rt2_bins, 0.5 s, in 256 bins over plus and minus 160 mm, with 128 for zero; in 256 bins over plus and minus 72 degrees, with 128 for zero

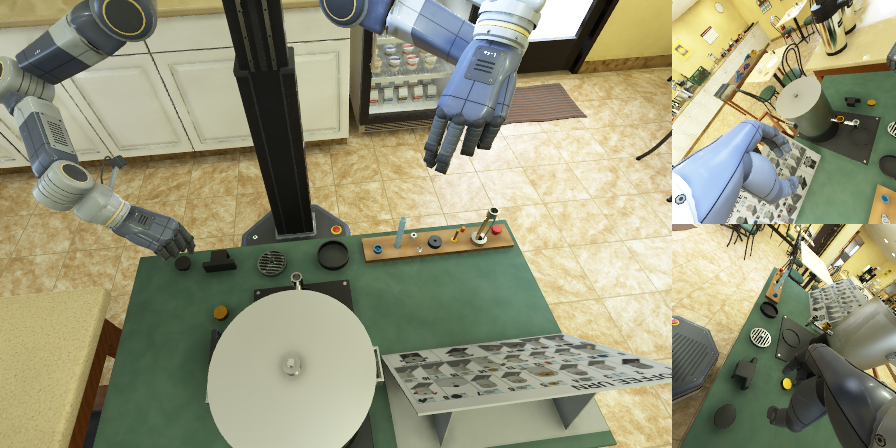R 383 -212 154, 0 0 -100, 22 98 0, 34, tips 15 14 124, 15 80 125, 6 44 74, -10 40 66, -21 39 59. L 476 294 471, 0 0 -100, -83 56 0, 36, tips 15 -21 124, 24 -72 126, 6 -72 125, -10 -40 66, -21 -39 60. Base. Camera 830 113 807, -59 4 -81, 10 100 -2

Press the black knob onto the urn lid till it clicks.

0 97 102 70 128 128 148 165 128 128 128 128 128 128 128 128 128 128 128 128 128 128 128 128 128 128 128 128 128 160 128 128 128 128 128 128 128 128 128 128 128 128 128 128 128 128 128 128
